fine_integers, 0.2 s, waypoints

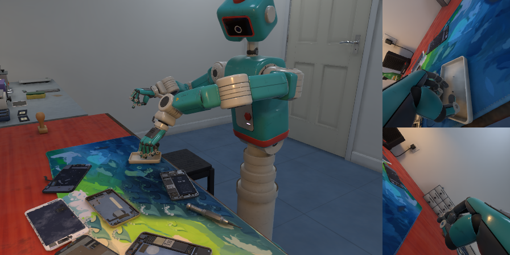R 409 -220 863, 67 3 -74, 74 4 68, 0, tips 14 29 53, 12 29 81, 4 29 49, -6 27 43, -15 25 40. L 450 2 760, 0 0 -100, -98 -18 0, 7, tips 11 -19 72, 12 -43 73, 4 -29 49, -7 -27 42, -14 -25 39. Camera 745 728 1108, -49 -81 -31, -85 52 -1
40877,-22018,86263,17466,18380,7082,0,1384,2882,5301,1189,2907,8126,380,2918,4937,-638,2671,4343,-1465,2548,3950,44970,242,76042,-24142,20089,-66,696,1146,-1870,7209,1173,-4259,7328,436,-2853,4865,-663,-2742,4245,-1427,-2535,3874

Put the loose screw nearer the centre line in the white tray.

40889,-22086,86244,17470,18484,7087,0,1405,2920,5327,1156,2963,8115,380,2918,4931,-663,2640,4428,-1444,2559,3978,44967,305,79758,-24136,20088,-66,686,1150,-1919,7254,1171,-4265,7325,437,-2868,4806,-666,-2746,4245,-1407,-2536,3878
